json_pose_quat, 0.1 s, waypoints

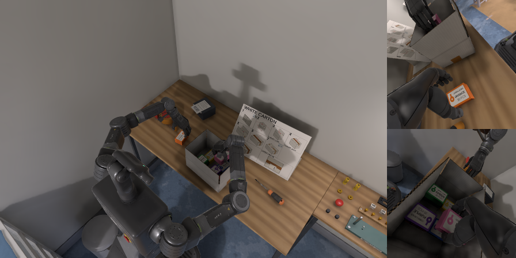R 544 -4 947, 0 -14 -99, 3 99 -14, 50, tips 16 13 124, 21 78 125, 4 78 125, -13 76 122, -27 75 109. L 537 323 895, -4 14 -99, -24 96 14, 76, tips 15 -1 125, 21 -92 126, 4 -92 125, -13 -93 122, -27 -91 109. Base. Camera -134 -522 2273, 42 45 -78, 70 -71 -3
{"right": {"position": [0.544, -0.004, 0.947], "rotation": [0.001, -0.014, -0.997, 0.071], "gripper": 0.050, "thumb": [0.016, 0.013, 0.124], "index": [0.021, 0.078, 0.125], "middle": [0.004, 0.078, 0.125], "ring": [-0.013, 0.076, 0.122], "little": [-0.027, 0.075, 0.109]}, "left": {"position": [0.537, 0.323, 0.895], "rotation": [0.010, 0.124, -0.990, -0.070], "gripper": 0.076, "thumb": [0.015, -0.001, 0.125], "index": [0.021, -0.092, 0.126], "middle": [0.004, -0.092, 0.125], "ring": [-0.013, -0.093, 0.122], "little": [-0.027, -0.091, 0.109]}, "base": [0.000, 0.000, 0.000]}

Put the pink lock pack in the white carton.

{"right": {"position": [0.551, -0.011, 0.897], "rotation": [0.000, -0.006, -0.998, 0.067], "gripper": 0.035, "thumb": [0.016, 0.031, 0.122], "index": [0.021, 0.068, 0.124], "middle": [0.004, 0.073, 0.124], "ring": [-0.013, 0.074, 0.121]}, "left": {"position": [0.537, 0.324, 0.853], "rotation": [0.011, 0.126, -0.990, -0.068], "thumb": [0.015, -0.001, 0.124], "ring": [-0.013, -0.091, 0.122], "little": [-0.028, -0.094, 0.107]}}
